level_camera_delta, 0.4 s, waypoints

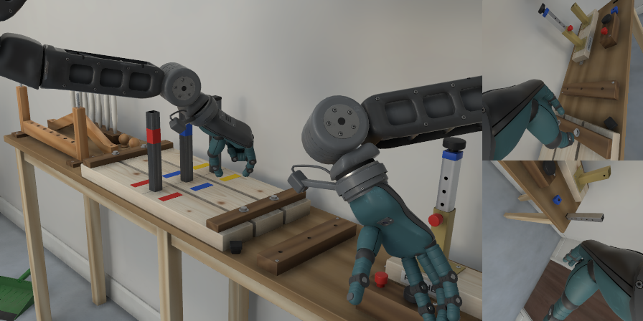R 184 367 552, -10 63 -77, 88 41 22, 96, tips 15 -12 123, 21 106 124, 4 106 125, -13 107 122. L -12 392 1065, -1 95 33, -100 0 -5, 24, tips 15 -20 124, 15 -74 126, 6 -44 74, -10 -41 66. Base. Camera 565, 0 33 94, 100 -1 0

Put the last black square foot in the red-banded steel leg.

R500500500500500500500t500500500i500500500 L512583464501478500501t500501500i500501500m500501499r500500500 B500500500
